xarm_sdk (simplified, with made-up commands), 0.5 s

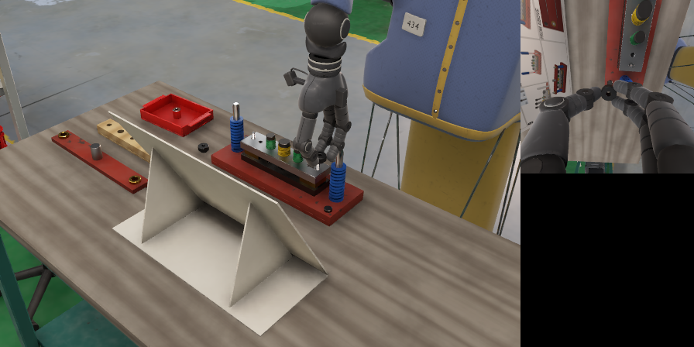R 599 29 1014, 0 0 -100, -100 -4 0, 18, tips 0 -21 176, 15 19 178, -15 19 178. Camera 1372 626 1651, -58 -57 -58, -70 72 -1
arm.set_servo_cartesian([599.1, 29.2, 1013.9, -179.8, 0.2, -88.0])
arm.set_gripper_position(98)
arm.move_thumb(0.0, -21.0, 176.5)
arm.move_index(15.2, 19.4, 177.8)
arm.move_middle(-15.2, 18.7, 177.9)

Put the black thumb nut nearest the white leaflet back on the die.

arm.set_servo_cartesian([549.9, -11.6, 1001.4, -180.4, -0.2, -88.0])
arm.set_gripper_position(16)
arm.move_thumb(0.0, -15.3, 174.5)
arm.move_index(15.2, 14.6, 176.0)
arm.move_middle(-15.2, 15.7, 176.9)
